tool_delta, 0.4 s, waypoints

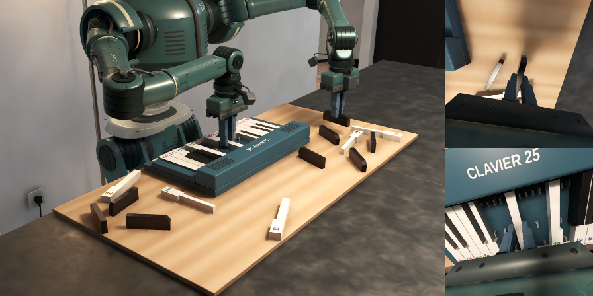R 9 532 1292, 0 100 0, -63 0 -77, 15. L 320 514 1447, 0 100 1, 77 0 64, 11. Base. Camera 587, 0 40 92, 100 1 0

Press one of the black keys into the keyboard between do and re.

R500500502500500500485 L499500461500500500489 B500500500
